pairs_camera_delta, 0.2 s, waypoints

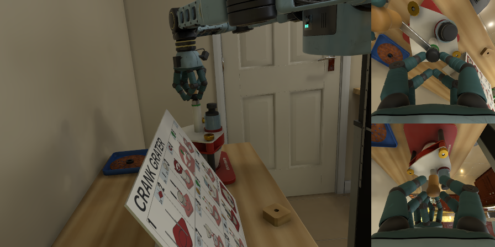R 21 -132 980, 13 95 -28, 99 -12 4, 23, tips 18 -20 131, 19 20 131, -19 21 131, -19 -20 131. L 16 -84 871, 10 96 27, 69 13 -72, 21, tips 19 18 131, 19 -19 131, -19 -7 127, -19 5 127. Base. Camera 414, -10 -96 -27

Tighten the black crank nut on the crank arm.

R: position x=+0 y=+1 z=+1 grip=+1 thumb thumb_x=+0 thumb_y=+0 thumb_z=+0 index index_x=+0 index_y=+0 index_z=+0 middle middle_x=+0 middle_y=-3 middle_z=-1 ring ring_x=+0 ring_y=+2 ring_z=-1 | L: position x=-1 y=-1 z=+1 rotation rx=+0.7 ry=+6.6 rz=+1.9 grip=-15 thumb thumb_x=+0 thumb_y=-13 thumb_z=-5 index index_x=+0 index_y=+21 index_z=-8 middle middle_x=+0 middle_y=+8 middle_z=-3 ring ring_x=+0 ring_y=-7 ring_z=-4 | base forward=+0 left=+0 turn_left=+0.0
